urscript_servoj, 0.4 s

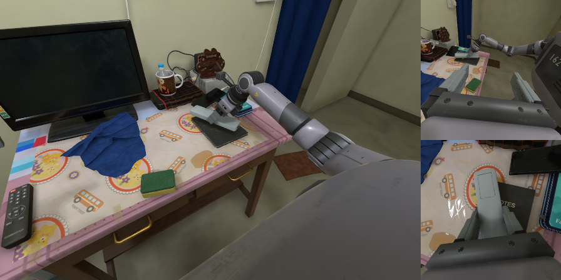R joints 44 40 -23 74 -122 73 -19, 617 -364 67, 53 25 -81, 43 -90 1, 51. L joints 40 47 -20 116 120 -64 142, 398 121 302, 5 -98 -19, -100 -6 2, 94. Torso joints 299. Camera 130 -44 470, 63 -39 -67, -52 -85 0
servoj([0.7711, 0.6923, -0.4024, 1.2920, -2.1353, 1.2667, -0.3283]) # right
rq_move(116) # right
servoj([0.7035, 0.8211, -0.3422, 2.0198, 2.0999, -1.1254, 2.4759]) # left
rq_move(0) # left
set_torso([0.299])

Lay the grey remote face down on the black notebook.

servoj([0.7369, 0.6834, -0.3728, 1.2827, -2.2034, 1.2356, -0.2607]) # right
rq_move(143) # right
